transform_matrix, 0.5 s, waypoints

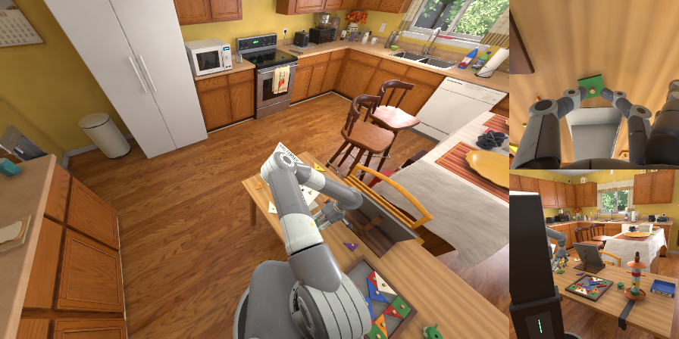R 486 -189 75, 6 9 -99, -56 83 5, 22, tips 0 -24 176, 30 124 157, 0 22 178, -30 125 157. Base. Camera 18 166 1002, 66 7 -75, 11 -99 0
matrix: -0.826 -0.560 0.059 0.486 -0.554 0.827 0.095 -0.189 -0.102 0.046 -0.994 0.075; gripper: 0.022; thumb: 0.000 -0.024 0.176; index: 0.030 0.124 0.157; middle: 0.000 0.022 0.178; ring: -0.030 0.125 0.157
base: 0.000 0.000 0.000

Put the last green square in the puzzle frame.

matrix: -0.810 -0.583 0.068 0.507 -0.574 0.811 0.108 -0.173 -0.118 0.048 -0.992 0.062; index: 0.030 0.124 0.158
